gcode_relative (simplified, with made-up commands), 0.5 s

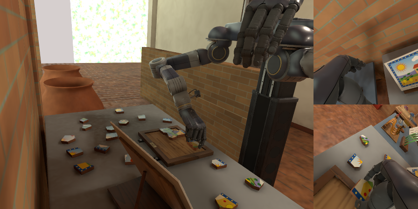R 305 67 69, 1 -1 -100, -35 94 -1, 29, tips 15 16 124, 16 76 125, 6 44 63, -10 41 57, -22 41 52. L 402 411 443, 0 0 -100, -87 -50 0, 96, tips 15 12 123, 21 -106 124, 4 -106 125, -13 -107 122, -28 -104 102. Base. Camera 696 745 475, -30 -90 -32, -95 30 6

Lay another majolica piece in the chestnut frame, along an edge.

T1 G91 G1 X-12.6 Y-72.1 Z-7.9 A0.2 B0.0 C-45.8 S14.7
T1 M100 (ring) 0.1 2.5 -1.1
T2 G91 G1 X0.0 Y-0.3 Z0.1
